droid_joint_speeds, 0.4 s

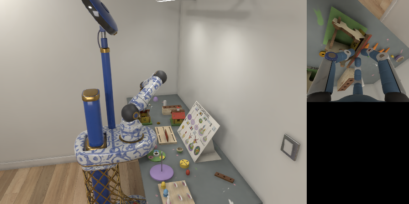R joints -34 59 56 95 -63 43 24, 226 544 118, -1 28 -96, 1 96 28, 18, tips 0 -17 146, 15 9 147, -15 8 147. Torso joints 591. Base. Camera -54 -1261 953, 19 90 -39, 98 -20 -1

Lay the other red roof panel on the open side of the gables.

[0.12, -0.18, 0.07, 0.13, 0.10, 0.03, 0.05, 0.84, 0.000, -0.008, 0.002, 0.008, 0.005, 0.000, -0.008, 0.005, 0.000, 0.000, 0.000, 0.000, 0.000]
